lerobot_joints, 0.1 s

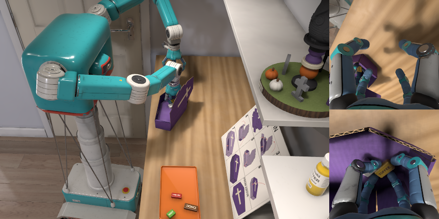R joints 81 -4 -80 51 80 -72 35, 440 124 19, 2 10 -99, 81 58 7, 20, tips 0 -16 123, 24 0 123, 0 18 123, -25 0 123. L joints 100 67 -111 114 98 -59 -28, 420 276 119, 1 0 -100, -2 100 0, 70, tips 0 42 123, 41 0 124, 0 -42 123, -42 0 123. Torso joints 487. Base. Camera 558 -1050 998, -10 74 -66, 99 14 1
{"right_j1.pos": 80.6, "right_j2.pos": -4.4, "right_j3.pos": -80.1, "right_j4.pos": 51.3, "right_j5.pos": 80.4, "right_j6.pos": -72.4, "right_j7.pos": 35.4, "right_grip.pos": 16, "right_thumb_x.pos": 0.0, "right_thumb_y.pos": -15.6, "right_thumb_z.pos": 123.0, "right_index_x.pos": 24.4, "right_index_y.pos": 0.0, "right_index_z.pos": 122.9, "right_middle_x.pos": 0.0, "right_middle_y.pos": 17.9, "right_middle_z.pos": 122.8, "right_ring_x.pos": -25.0, "right_ring_y.pos": 0.0, "right_ring_z.pos": 122.7, "left_j1.pos": 99.8, "left_j2.pos": 66.9, "left_j3.pos": -111.0, "left_j4.pos": 113.8, "left_j5.pos": 97.6, "left_j6.pos": -59.3, "left_j7.pos": -28.3, "left_grip.pos": 56, "left_thumb_x.pos": 0.0, "left_thumb_y.pos": 41.6, "left_thumb_z.pos": 123.5, "left_index_x.pos": 41.5, "left_index_y.pos": 0.0, "left_index_z.pos": 123.6, "left_middle_x.pos": 0.0, "left_middle_y.pos": -41.8, "left_middle_z.pos": 123.1, "left_ring_x.pos": -42.2, "left_ring_y.pos": 0.0, "left_ring_z.pos": 123.2, "t1.pos": 486.6, "forward.pos": 0.0, "left.pos": 0.0, "turn_left.pos": 0.0}

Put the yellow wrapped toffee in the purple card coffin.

{"right_j1.pos": 80.6, "right_j2.pos": -4.4, "right_j3.pos": -80.1, "right_j4.pos": 51.3, "right_j5.pos": 80.4, "right_j6.pos": -72.4, "right_j7.pos": 35.4, "right_grip.pos": 29, "right_thumb_x.pos": 0.0, "right_thumb_y.pos": -27.6, "right_thumb_z.pos": 123.0, "right_index_x.pos": 32.4, "right_index_y.pos": 0.0, "right_index_z.pos": 122.9, "right_middle_x.pos": 0.0, "right_middle_y.pos": 26.9, "right_middle_z.pos": 122.8, "right_ring_x.pos": -33.0, "right_ring_y.pos": 0.0, "right_ring_z.pos": 122.7, "left_j1.pos": 99.8, "left_j2.pos": 66.8, "left_j3.pos": -111.0, "left_j4.pos": 113.8, "left_j5.pos": 97.6, "left_j6.pos": -59.3, "left_j7.pos": -28.2, "left_grip.pos": 56, "left_thumb_x.pos": 0.0, "left_thumb_y.pos": 41.6, "left_thumb_z.pos": 123.5, "left_index_x.pos": 41.4, "left_index_y.pos": 0.0, "left_index_z.pos": 123.7, "left_middle_x.pos": 0.0, "left_middle_y.pos": -42.2, "left_middle_z.pos": 123.1, "left_ring_x.pos": -42.2, "left_ring_y.pos": 0.0, "left_ring_z.pos": 123.1, "t1.pos": 486.6, "forward.pos": 0.0, "left.pos": 0.0, "turn_left.pos": 0.0}
